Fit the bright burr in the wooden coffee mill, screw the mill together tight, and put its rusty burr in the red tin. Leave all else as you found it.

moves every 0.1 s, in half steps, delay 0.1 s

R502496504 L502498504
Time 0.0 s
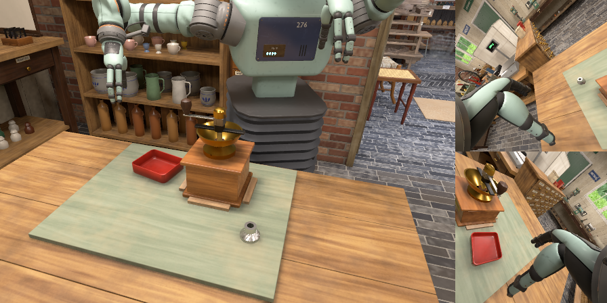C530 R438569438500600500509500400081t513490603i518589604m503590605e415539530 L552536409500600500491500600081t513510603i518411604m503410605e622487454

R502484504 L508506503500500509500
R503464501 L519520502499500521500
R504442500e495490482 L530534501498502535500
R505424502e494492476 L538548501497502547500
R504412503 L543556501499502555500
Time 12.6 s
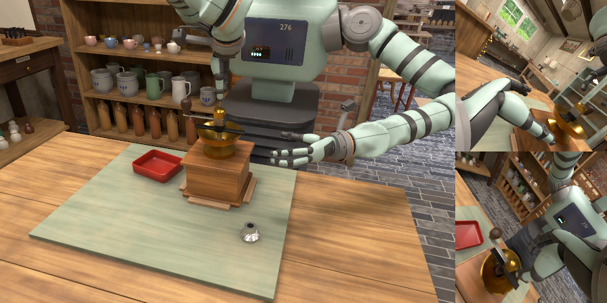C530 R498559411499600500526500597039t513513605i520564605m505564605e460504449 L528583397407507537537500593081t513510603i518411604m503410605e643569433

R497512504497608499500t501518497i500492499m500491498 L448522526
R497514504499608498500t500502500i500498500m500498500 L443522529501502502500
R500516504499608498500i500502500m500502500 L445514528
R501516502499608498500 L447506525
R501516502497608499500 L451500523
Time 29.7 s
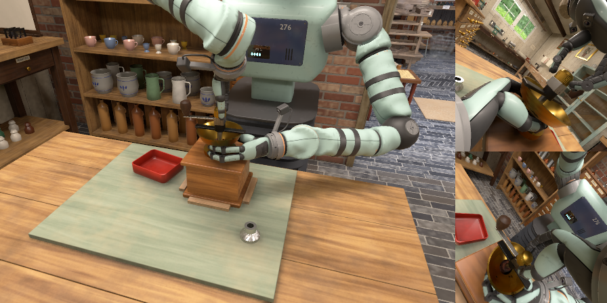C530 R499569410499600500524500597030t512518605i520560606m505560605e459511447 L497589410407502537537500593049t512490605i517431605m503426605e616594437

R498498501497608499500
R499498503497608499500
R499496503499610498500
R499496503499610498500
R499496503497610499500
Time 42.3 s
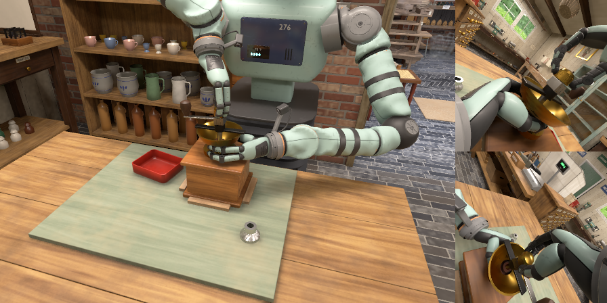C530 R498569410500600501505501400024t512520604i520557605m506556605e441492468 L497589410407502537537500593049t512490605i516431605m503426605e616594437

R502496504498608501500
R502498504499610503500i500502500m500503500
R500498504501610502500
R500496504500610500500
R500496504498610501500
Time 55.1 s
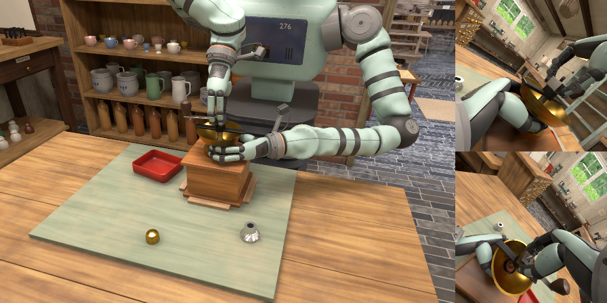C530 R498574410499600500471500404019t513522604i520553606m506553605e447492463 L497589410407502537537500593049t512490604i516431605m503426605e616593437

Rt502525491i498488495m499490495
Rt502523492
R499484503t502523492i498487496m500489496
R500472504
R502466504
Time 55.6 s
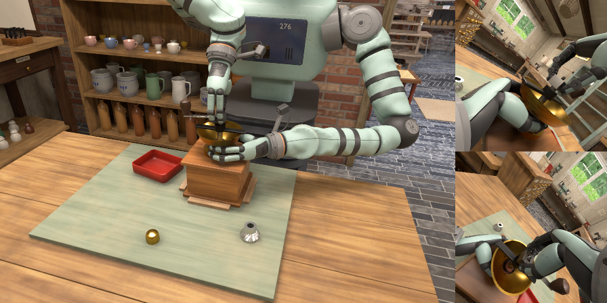C530 R498571410499600500471500404017t513524604i520552606m506553606e447490464 L497589410407502537537500593049t513490604i516431605m503426605e616593437

R501464502
R501468502
R501472502
R499482503
hold
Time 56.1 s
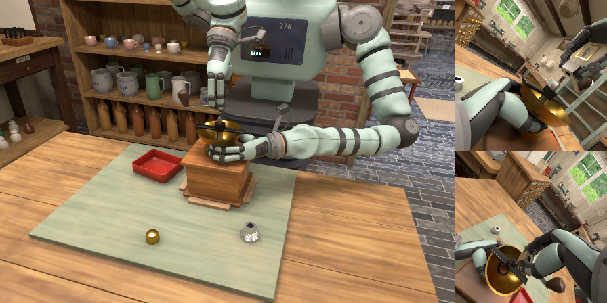C530 R498564410499600500471500404017t512524604i520552606m506553606e446487467 L497589410407502537537500593049t513490604i516431605m503426605e616593437

hold
hold
R479510495
R454524485501502502500 Lt500490499
R435536477
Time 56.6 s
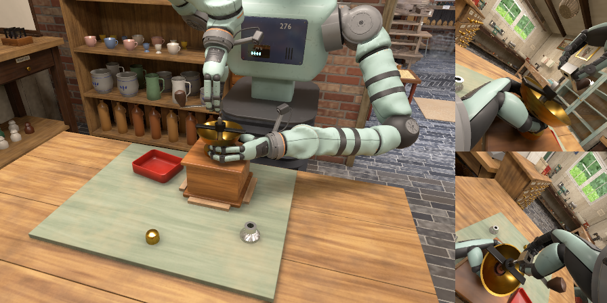C530 R493567409499600500471500404017t512524604i520552606m506553606e444489467 L497589410407502537537500593049t512490604i516431605m503426605e616593437

R424542474499502503500e467530506
R417546473500500504500
R417546473500500504500t504523492i498488495m498488494
R418544472498502505500
R418546472498502505500
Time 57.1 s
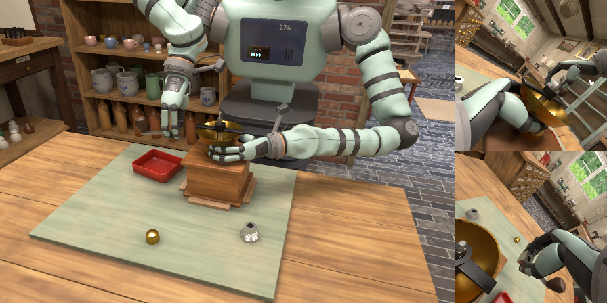C530 R470580400496600501470499405016t513523604i520552606m505553606e434499469 L497589410407502537537500593049t512490604i516431605m503426605e616594437

R418548472500502504500
R421550473
R429560475499502503500
R440568479498502505500
R462576488
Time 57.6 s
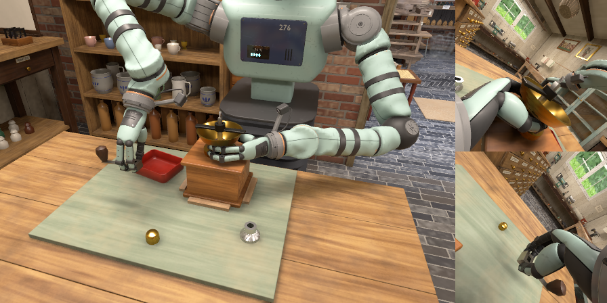C530 R450597393493600501468499405016t513523604i520552605m505552605e428511467 L497589410407503537537500593049t512490604i516431605m503426605e616594437

R485580497
R497566499
R503548501
R504534503
R504524503
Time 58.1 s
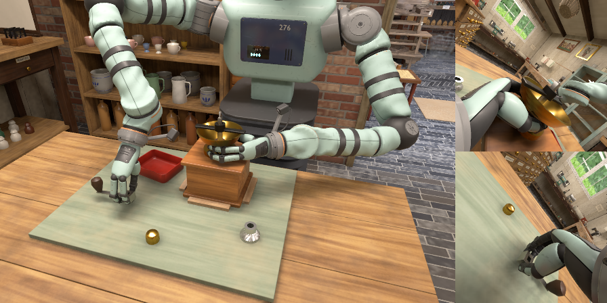C530 R447614392492600501468498405016t513523604i520552605m505552605e429522464 L497589410407502537537500593049t512490604i516431605m503426605e616594437

R504510503
hold
hold
Rt501512497i499494498m500495498 L501492502501500502500t501483498i502509499m499509499
Rt501500500i500499500m500499500 L501488502503500505500t502479497i502512499m499511499
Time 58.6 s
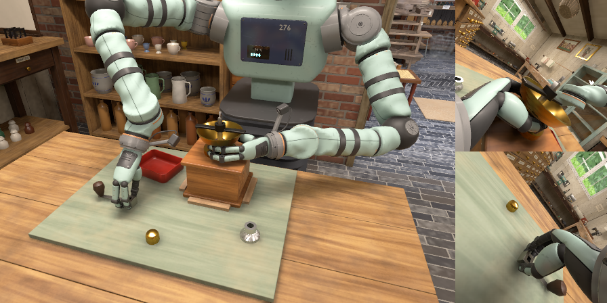C530 R447616392492600501468498405017t513523604i520552605m505552605e429524463 L497588410407502537537500593049t512490604i516431605m503426605e616594437

Rt500499500i500501500m500501500 L501484502504500507500t502478497
Rt500499500i500502500m500501500 L501482502502500508500
R501498502t500499500i500502500m500502500 L502474504
Rt500498500i500503500m500503500 L502464504
R501496502500498500500t500492500i500509500m500509500 L501454502
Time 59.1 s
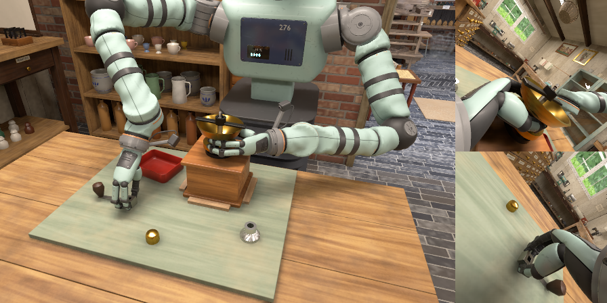C530 R447616392492600501468498405023t513520605i520555606m505555606e429525463 L497583410407497537537500593048t512489604i516432605m504426605e616594437

R501496502500496500500t500491500i500511500m500511500 L501444502
R501496502500496500500 L501436502e499476476
R501492502t500497500 L501430502
R502472504 L501418502
R503450505 L510412502
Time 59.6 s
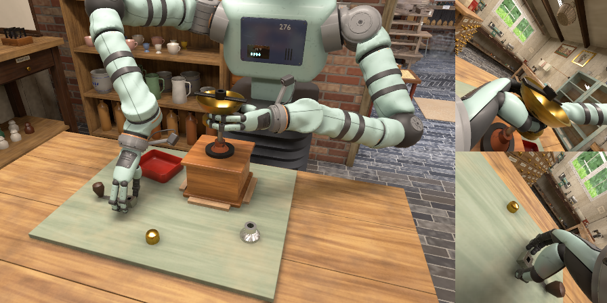C530 R447614392492600501471498404042t513512605i521566606m505566606e428523464 L497565410407497537537500593048t512489604i516432605m504426605e615589431

R510434506499506498500 L542434494
R523424511498514496500 L576466486
R550422519495524496500 L595486483501500502500
R573426528494532492500e529448492 L598496481
R582428532494538492500e539450485 L600500480
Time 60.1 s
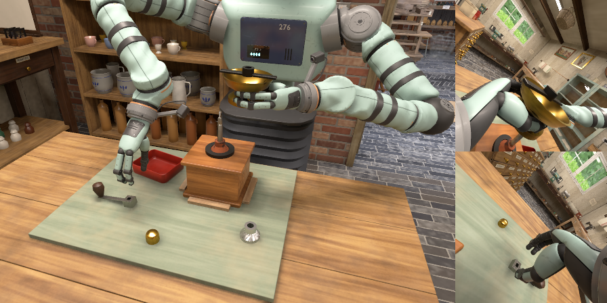C530 R457595395497600498455496411042t513512605i521566606m505566606e431509466 L516556406407496537537500593048t512489604i516432605m504426605e634575431

R583430534494540492500e543454483 L597500480t503479496m498511498
R583432534495540489500 L596500481
R582430532495540489500 L596498481
R582430532493540490500 L596498481
R583430534493540490500 L594498481e544414538
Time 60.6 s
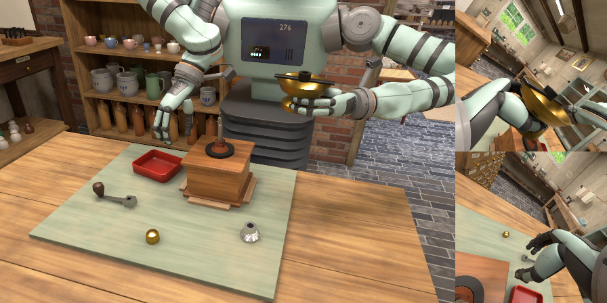C530 R480576404504600491425497434042t513512605i521566606m505566606e444496462 L543557400407496537537500593048t513489604i516432605m504427605e656549439

R577434533495540491500 L586498483
R571440529495536491500 L572500488
R557452525496528493500 L555500490
R540464518495520496500 L538498494
R519480511498510496500 L520498499
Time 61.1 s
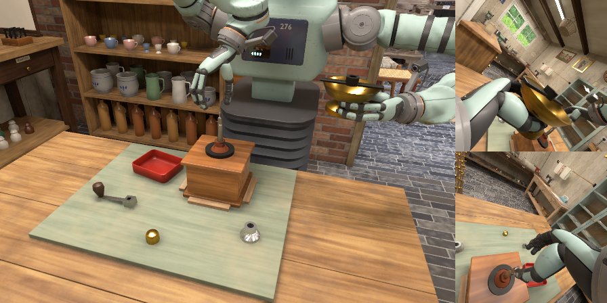C530 R498562410507599484409500459042t513512605i521566606m505566606e457488460 L561557396407496537537500593048t513489604i516432605m504427605e662535447

hold
hold
hold
hold
hold
L497496504
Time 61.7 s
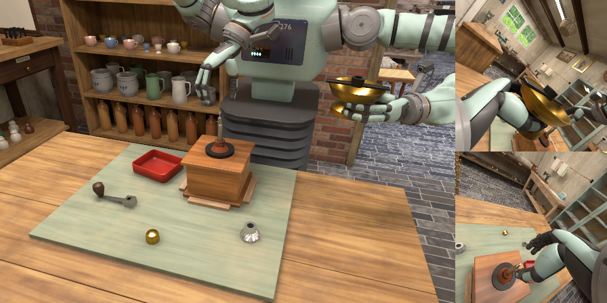C530 R498562411507599485408501460042t513512605i521566606m505566606e458488460 L562557396407496537537500593048t513489604i516432605m504427605e662535447

hold
hold
L497496504
hold
hold
R499520503
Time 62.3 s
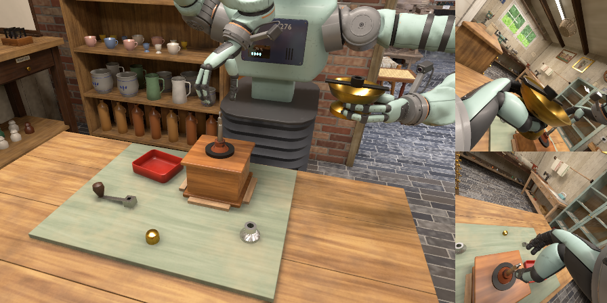C530 R498562411507599485408501460042t513512605i521566606m505566606e458488460 L561558396407496537537500593048t513489604i516432605m504427605e662535447

R499544503
R499564503498500501500
R497574504
R499570503
R497560504
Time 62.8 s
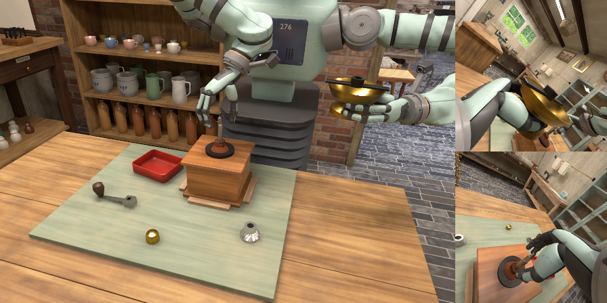C530 R498579410507599484408500460042t513512605i521566606m505566606e460497453 L561558396407496537537500593048t513489604i516432605m504427605e662535447

R498546505
R498536505
R499520503 Lt501479497i503511499
hold
hold
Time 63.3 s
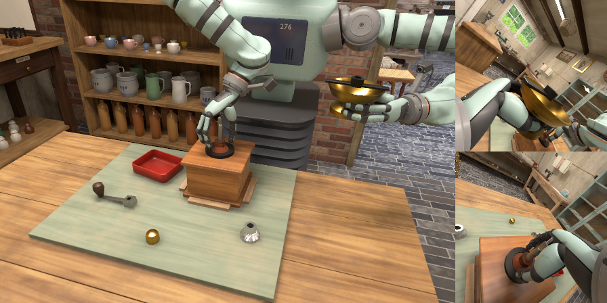C530 R498588411507598484408500460042t513512605i521566606m505566606e461503450 L561557396407496537537500593048t512490604i517432605m504427605e662535447

hold
Rt500504500i499496500m501496500
Rt500510500i499491500m501491500
Rt500513500i500487500m500487500
Rt500503499i500498499m500498499
Rt500508498i500495499m500495498
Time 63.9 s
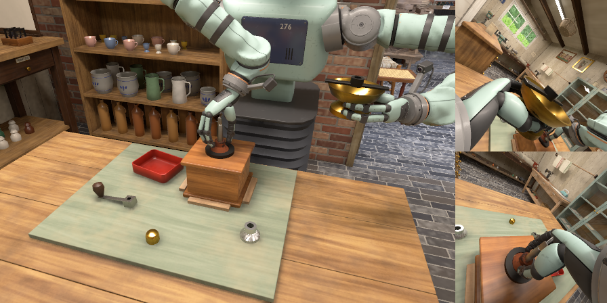C530 R498588411507598484408500460022t513522605i520556606m505556606e460503450 L561558396407496537537500593048t512490604i517432605m504427605e662535447

Rt500504500i500496500m500496500
Rt500503500i500496500
Rt500501500i500500499m500500499
Rt501507498i499498499m500498498
Rt501512496i499496498m500496497
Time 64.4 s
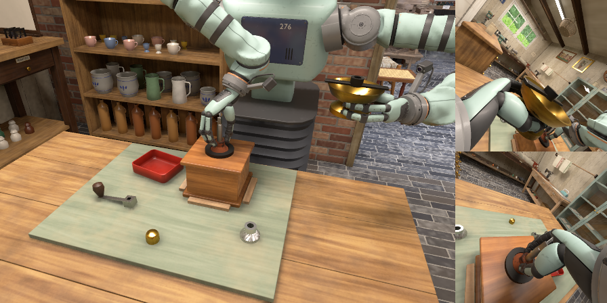C530 R498588411507598483408500460020t513523605i520555605m505555605e460503450 L561558396407496537537500593048t512490604i517432605m504427605e662535447

R501494502t501512496i499495499m500495498
R501474502t501512497i499493499m500494498
R501452502
R499436503i499493498
R497430504i499494498
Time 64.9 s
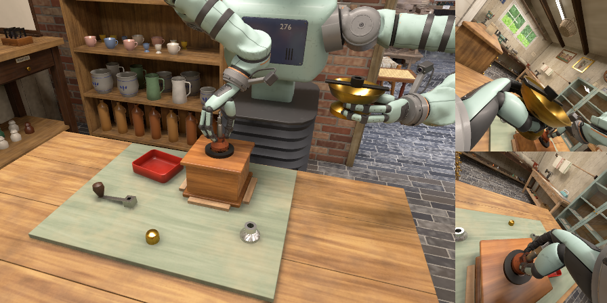C530 R498581411507598484408500460017t513525604i520554605m505555605e460497453 L561558396407496537537500593048t512490604i517432605m504427605e662535447

R497430504
R499430503
R499428503e495468525
R496434505e494474523
R475458513
